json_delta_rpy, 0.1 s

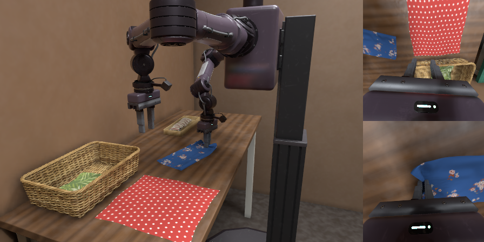R 253 -92 13, 1 3 -100, 26 97 3, 6. L 331 321 222, 0 0 -100, 17 99 0, 36. Base. Camera -113 1038 489, 39 -88 -29, -92 -40 -3

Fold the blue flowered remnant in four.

{"right": {"position": {"x": 0.5, "y": 0.9, "z": 0.0}, "rotation": {"roll": 0.0, "pitch": 0.0, "yaw": -0.3}, "grip": 0.02}}
